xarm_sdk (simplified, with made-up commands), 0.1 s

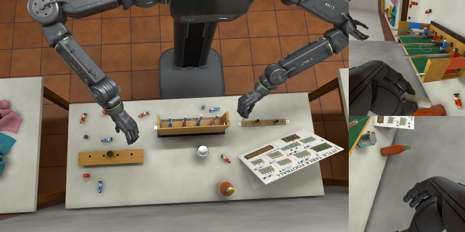R 503 -319 988, 50 -28 -82, 50 87 0, 51, tips 12 8 104, 18 71 105, 3 71 105, -10 71 103, -23 73 92. L 425 161 897, 67 3 -74, -8 100 -3, 6, tips 12 -29 104, 18 -49 106, 3 -45 105, -11 -42 102, -24 -43 92. Base. Camera 649 -140 1946, -21 1 -98, 5 100 0
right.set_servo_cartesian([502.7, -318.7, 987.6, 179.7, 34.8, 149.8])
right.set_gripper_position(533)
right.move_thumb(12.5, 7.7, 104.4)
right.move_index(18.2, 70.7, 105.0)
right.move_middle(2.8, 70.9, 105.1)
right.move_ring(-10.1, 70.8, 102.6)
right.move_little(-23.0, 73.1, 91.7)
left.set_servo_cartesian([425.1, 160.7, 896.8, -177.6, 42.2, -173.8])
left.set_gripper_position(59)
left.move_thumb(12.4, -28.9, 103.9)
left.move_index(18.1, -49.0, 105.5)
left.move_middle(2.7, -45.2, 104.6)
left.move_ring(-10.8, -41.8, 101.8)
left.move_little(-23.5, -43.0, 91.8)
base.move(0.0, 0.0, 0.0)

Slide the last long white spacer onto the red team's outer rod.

right.set_servo_cartesian([502.8, -318.6, 987.6, 179.6, 34.7, 149.8])
right.set_gripper_position(535)
right.move_thumb(12.8, 7.3, 104.0)
right.move_index(18.2, 70.8, 105.0)
right.move_middle(2.9, 71.0, 105.0)
right.move_ring(-10.1, 71.0, 102.6)
left.set_servo_cartesian([424.8, 101.2, 928.6, -176.3, 34.1, -176.8])
left.set_gripper_position(0)
left.move_thumb(13.6, -40.5, 100.0)
left.move_index(17.2, -40.0, 102.4)
left.move_middle(3.3, -42.0, 103.0)
left.move_ring(-10.7, -42.3, 101.8)
left.move_little(-23.4, -43.3, 91.8)
base.move(0.1, 0.0, 0.0)
